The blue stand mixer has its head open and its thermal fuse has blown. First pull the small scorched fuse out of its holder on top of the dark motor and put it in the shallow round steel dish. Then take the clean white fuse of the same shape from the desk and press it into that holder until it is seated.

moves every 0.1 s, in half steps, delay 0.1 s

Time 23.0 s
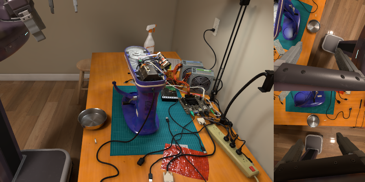C534 R423564418531594515533504406094e349470422 L419563497512592463403503476094e356470515

hold
R507500502
R516504504500500500494
R536510509499500498500
R559518513501502496495
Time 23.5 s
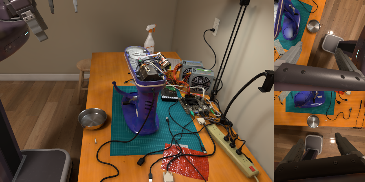C534 R427565419531594515533504406088e353470421 L419563497512592463403503476094e357470515

R579522519502502491500 L500498500
R590524522503504487496
R593526523504504484500
R593524523504504482495
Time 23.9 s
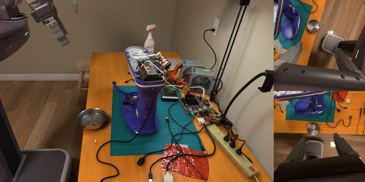C534 R445571424538591516531503405079e371472419 L419563497512592463403503476094e356470515

R593524523504504482500
R593524523504504482495
R593524523504504482500
R593522523504504482495
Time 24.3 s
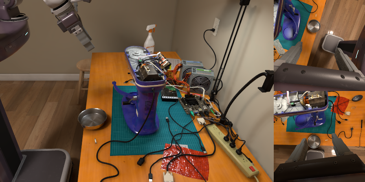C534 R465577429549586516528502404069e388478419 L419563497512592463403503476094e356470515

R592522521504506482500
R592522521504506482500
R593522523503504481500
R592520521503504481500
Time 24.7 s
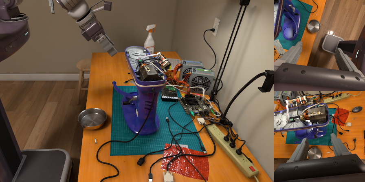C534 R486583433559579516525501403064e401489422 L419563497512592463403503476094e356470515

R590520520504506482500
R588522518502506483500
R577518517500504485500
R562514515501502489500
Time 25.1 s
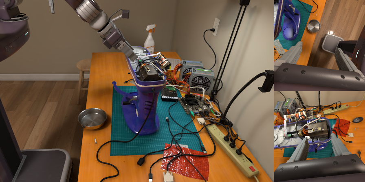C534 R506590438568572515522500402064e411503424 L420563497512592463403503476094e356470515

R546508509
R528504505
R515500502
hold
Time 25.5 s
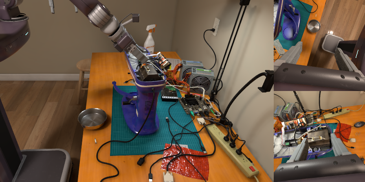C534 R511591439569571515521500402064e417507425 L419563497512592463403503476094e356470515

hold
R498498501
R498498501
hold
R496496501
hold
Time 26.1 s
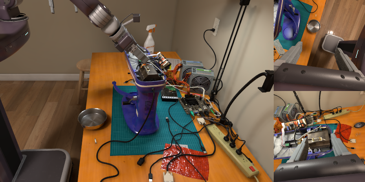C534 R512591439569571515521500402064e417507425 L419563497512592463403503476094e356470515

hold
hold
R503504503500500500495
R508512508500500500483
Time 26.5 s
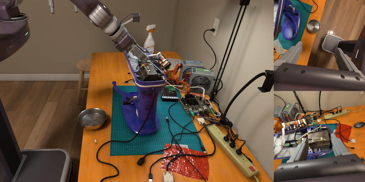C534 R512591439569571515521500402059e417508425 L419563497512592463403503476094e356470515

R514524515
R520532520500502500491
R522532519
R516528514501500498500
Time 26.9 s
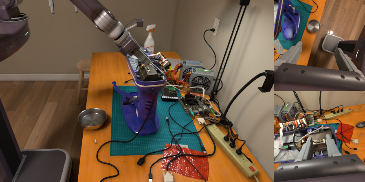C534 R516598443569571514521500402038e422514428 L419563497512592463403503476094e356470515

R508524508
R501520504
R499516502
R498512501
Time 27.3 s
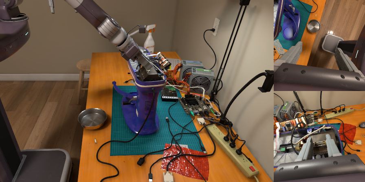C534 R517603444569571515521500402038e423520428 L419563497512592463403503476094e356470515

hold
hold
hold
R498504499498500501462
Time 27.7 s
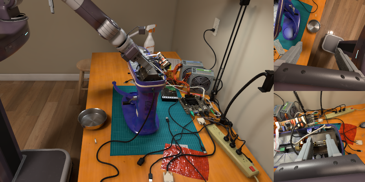C534 R517603444570570515521501402038e422520428 L419563497512592463403503476094e356470515

hold
hold
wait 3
R498490499
R498474499500500500500
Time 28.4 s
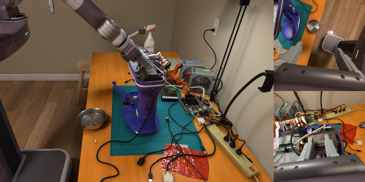C534 R517603444569570515521500402031e423520428 L419563497512592463403503476094e356471515

R496454499
R493434498
R481440499499500498500
R468460498
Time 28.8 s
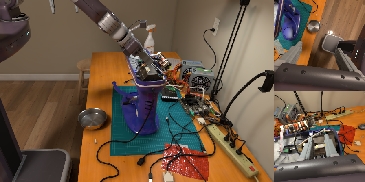C534 R517595444570570515521500402031e421511428 L419563497512592463403503476094e356470515

R445478496499492502500
R422492494499482502500
R403500494499474502500
R395506494499468502500
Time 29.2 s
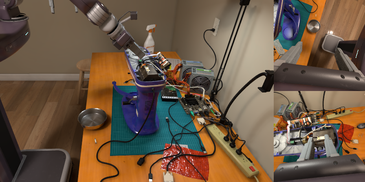C534 R504590443568571521529500404031e408506425 L420563497511592463403502476094e356470515

R398514498499462504500
R405524500499462504500
R414536504499462504500
R419542507499462504500
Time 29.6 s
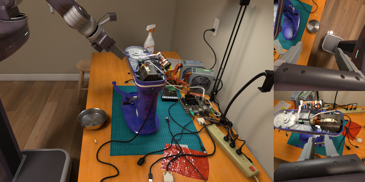C534 R484593443559572537553499415031e398505420 L419563497512592463403503476094e357470515

R426550509499462502500
R430558510499462502500
R437566512499462502500
R444574515499464502500e516550492 Le501500502
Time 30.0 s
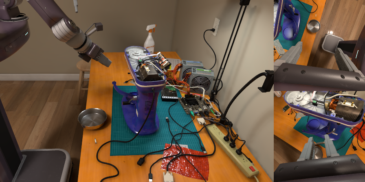C534 R469605445545573551575500433031e398510417 L419563497512592463403503476094e356470515

R453584518499472502500
R458592521498480501500
R464596522500490500500e528562505
R468596521e531564508 Le498500501
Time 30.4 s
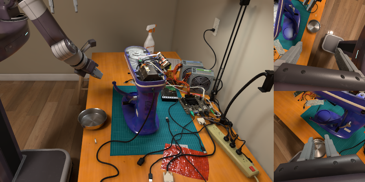C534 R459624449534574558586500449031e403524417 L419563497512592463403503476094e356471515

R470598520499500498500e530568511 Le500498500
R474598517e526574512 Le502498501
R477600514
R480602511
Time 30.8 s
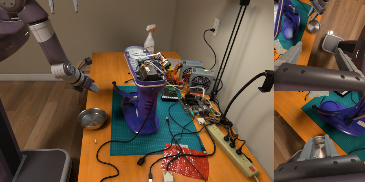C534 R453645454533574558587501450031e409540419 L419563497512592463403503476094e356470515

R484600510
R489596507
R494582502
R496566499
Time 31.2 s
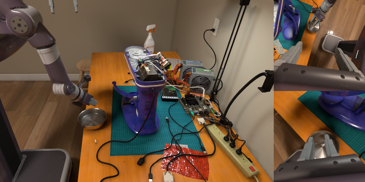C534 R450667456533574559587501450031e411560421 L419563497512592463403503476094e356470515

R498546499
R498528499
hold
R500502500
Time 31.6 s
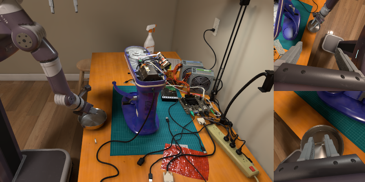C534 R450676456533574558587500450031e410567421 L419563497512592463403503476094e356470515

R500498500
hold
R498500501
R498508501
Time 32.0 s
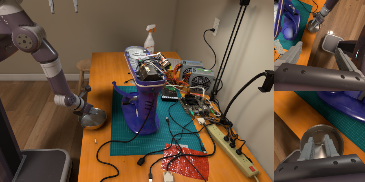C534 R450676456534574558586500450031e411567421 L419563497512592463403503476094e356470515

R498516499
R498530499
R498540499
R496538499
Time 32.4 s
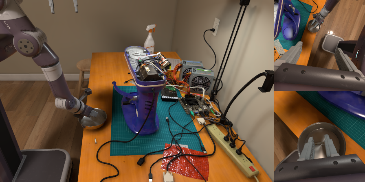C534 R450683456533574558587500450031e411573421 L419563497512592463403503476094e357470515

R498528499
R498518499
R498514499
hold
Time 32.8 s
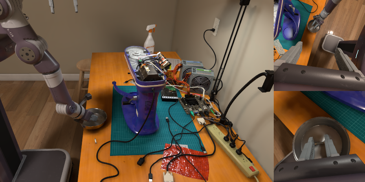C534 R449688455534574558586500450031e410579421 L419563497512592463403503476094e356470515

R498502501500500500513
hold
hold
hold
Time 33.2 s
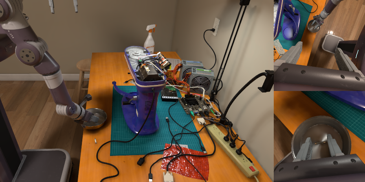C534 R449688455534574558586500450044e410579421 L419563497512592463403503476094e356470515

hold
hold
hold
R500496500
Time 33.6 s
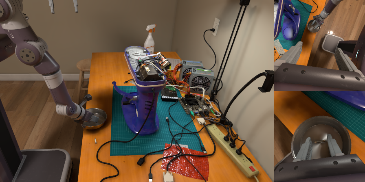C534 R449688455534574558586500450044e410579421 L419563497512592463403503476094e356470515

R500486500500502500500
R498472499500504500500
R500456492500512500500
R504444484500522500500
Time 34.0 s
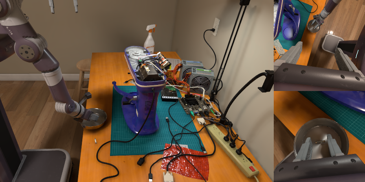C534 R450683455536574556584500446044e409573421 L419563497512592463403502476094e356470515

R509450471502530499500
R513464455501534498504
R519480437501536498500e494480479
R521492424500536500500e507488471
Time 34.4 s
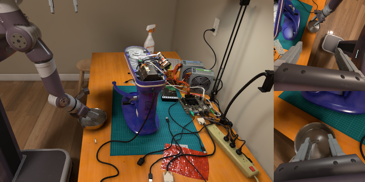C534 R452675445549574546569500427048e407565418 L419563497512592463403503476094e357470515

R522498418500538500500e506496467
R522500418499538498504 Le496506499
R519504423499536498500
R517512431500536500500
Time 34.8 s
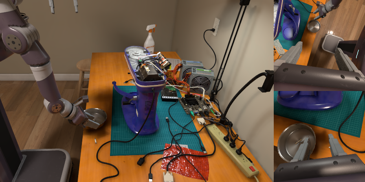C534 R457675428560573532547500412052e407565412 L419563497512592463403502476094e356471515

R513528449500532500500
R508540467499524498500
R502536485499514498500
R501522496
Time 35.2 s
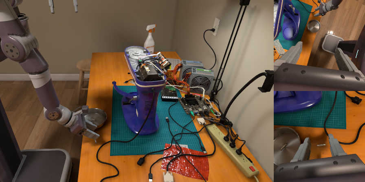C534 R459682421565573521531501405052e406573411 L419563497512592463403503476094e356471515

R500510500498502501500
hold
hold
hold
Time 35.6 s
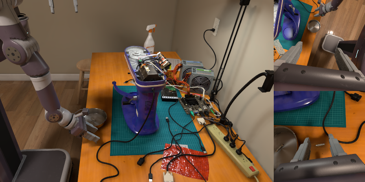C534 R460684421565573520530500405052e406574411 L419563497512592463403503476094e356471515

R499508502500500500492
R497520503
R497526503499498498500
R497524503
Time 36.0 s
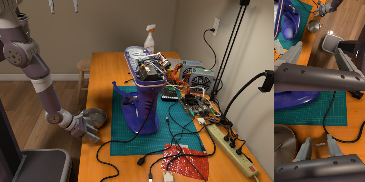C534 R459688421565573521530500405044e406578411 L419563497512592463403503476094e356471515

R499520502
R499516502
hold
hold
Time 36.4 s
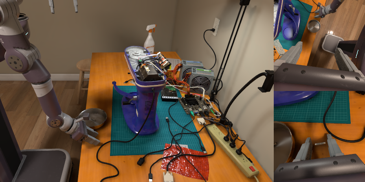C534 R459691422565573521531500405044e405582412 L419563497512592463403503476094e356471515

hold
R498498499502500499460
R498498501502500499460
R498498501500500500464
hold
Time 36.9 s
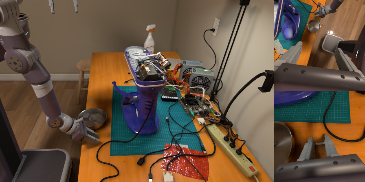C534 R459691422565573521531500405031e405582412 L419563497512592463403503476094e356471515

hold
hold
R498486501
R498470501
R498444501
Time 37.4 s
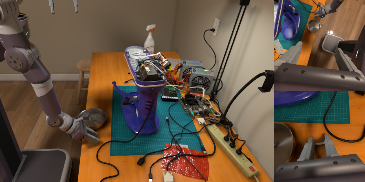C534 R459687421565573521530500405031e406579412 L419563497512592463403502476094e356471515

R498422501
R500404500
R501396502e516394498 Le502500499
R502394506e520390499 Le501500502
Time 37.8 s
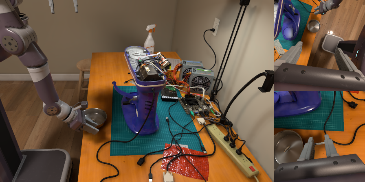C534 R459669421565573520530500405031e407559411 L419563497512592463403502476094e356470515

R504392509e513392503 Le498500501
R509392510e502394508 Le496500501
R509392512
R510394514
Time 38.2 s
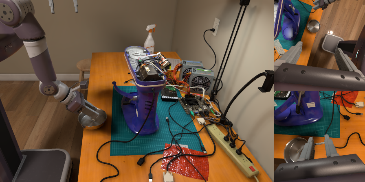C534 R461646423565573520530500405031e407537413 L419563497511592463403502476094e356471515

R510392516
R513392517
R517394518
R522398521
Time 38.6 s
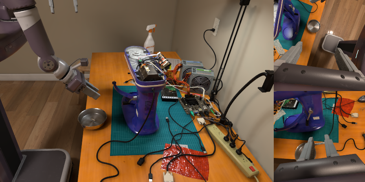C534 R464624426565573520530500405031e401517416 L419563497512592463403502476094e356471515

R531400523501500502500
R544406526501502502500
R559414528501504502500
R572428531501506502500
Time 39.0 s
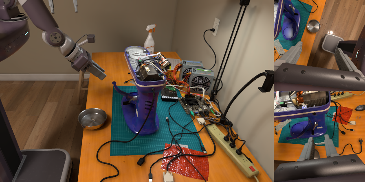C534 R474604431565574519528500404031e397504420 L419563497512592463403503476094e356471515

R582444530499506502500
R591460530499506502500
R594476529501506502500
R592490528501506502500
